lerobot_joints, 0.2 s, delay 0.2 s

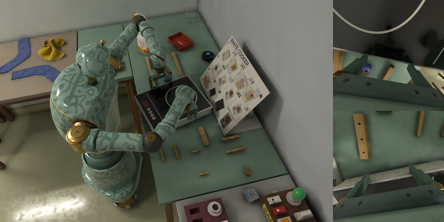R joints 104 6 -86 76 -131 117 -91, 544 13 70, 2 -3 -100, -85 -53 0, 110. L joints 138 65 -123 135 -110 98 -22, 382 273 71, -2 3 -100, -85 -53 0, 110. Torso joints 223. Base. Camera 570 -759 1159, -10 60 -79, 99 10 -5
{"right_j1.pos": 104.3, "right_j2.pos": 5.5, "right_j3.pos": -86.0, "right_j4.pos": 76.1, "right_j5.pos": -131.2, "right_j6.pos": 117.1, "right_j7.pos": -90.9, "right_grip.pos": 100, "left_j1.pos": 138.3, "left_j2.pos": 64.6, "left_j3.pos": -122.9, "left_j4.pos": 134.9, "left_j5.pos": -109.8, "left_j6.pos": 97.6, "left_j7.pos": -22.5, "left_grip.pos": 100, "t1.pos": 223.1, "forward.pos": 0.0, "left.pos": 0.0, "turn_left.pos": 0.0}

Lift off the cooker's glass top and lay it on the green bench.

{"right_j1.pos": 104.3, "right_j2.pos": 4.4, "right_j3.pos": -85.9, "right_j4.pos": 75.9, "right_j5.pos": -131.1, "right_j6.pos": 117.1, "right_j7.pos": -90.0, "right_grip.pos": 100, "left_j1.pos": 137.1, "left_j2.pos": 62.1, "left_j3.pos": -121.6, "left_j4.pos": 133.9, "left_j5.pos": -108.8, "left_j6.pos": 96.4, "left_j7.pos": -20.9, "left_grip.pos": 100, "t1.pos": 223.0, "forward.pos": 0.0, "left.pos": 0.0, "turn_left.pos": 0.0}
